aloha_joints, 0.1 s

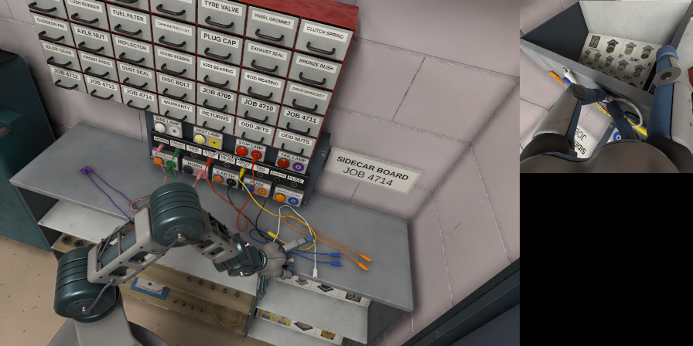R joints -49 103 39 117 -11 -26 -103, 532 -276 716, 58 -51 -63, 66 75 0, 8, tips 0 -14 157, 108 0 150, 0 13 156, -108 0 150. Torso joints 436. Base. Camera -59 -232 1644, 70 12 -70, 30 -94 14
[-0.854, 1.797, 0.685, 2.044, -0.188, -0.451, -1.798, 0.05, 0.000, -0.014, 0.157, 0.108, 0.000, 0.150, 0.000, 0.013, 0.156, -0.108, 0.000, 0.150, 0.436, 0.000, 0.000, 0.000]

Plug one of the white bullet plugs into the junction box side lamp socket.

[-0.937, 1.918, 0.833, 2.048, -0.322, -0.780, -1.928, 0.00, 0.000, -0.012, 0.156, 0.110, 0.000, 0.149, 0.000, 0.010, 0.155, -0.109, 0.000, 0.150, 0.436, 0.000, 0.000, 0.000]
